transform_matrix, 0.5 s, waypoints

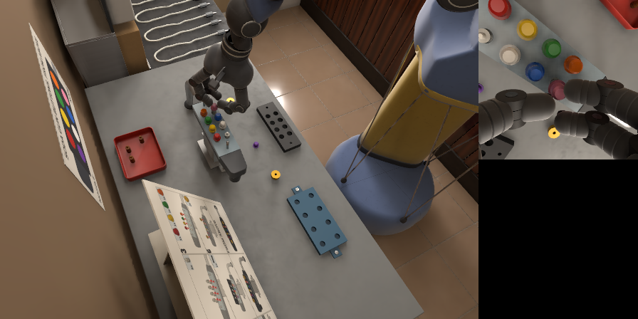R 512 -722 154, 3 -22 -98, -18 -96 21, 3, tips 0 -14 158, 15 14 161, -15 8 158. Base. Camera 992 -527 769, -49 -12 -86, -34 94 6
matrix: 0.984 -0.178 0.033 0.512 -0.167 -0.961 -0.219 -0.722 0.071 0.210 -0.975 0.154; gripper: 0.003; thumb: 0.000 -0.014 0.158; index: 0.015 0.014 0.161; middle: -0.015 0.008 0.158
base: 0.000 0.000 0.000

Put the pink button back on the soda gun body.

matrix: 0.983 -0.179 0.036 0.512 -0.167 -0.963 -0.211 -0.722 0.072 0.202 -0.977 0.147; gripper: 0.000; thumb: 0.000 -0.010 0.156; index: 0.015 0.009 0.158; middle: -0.015 0.007 0.158
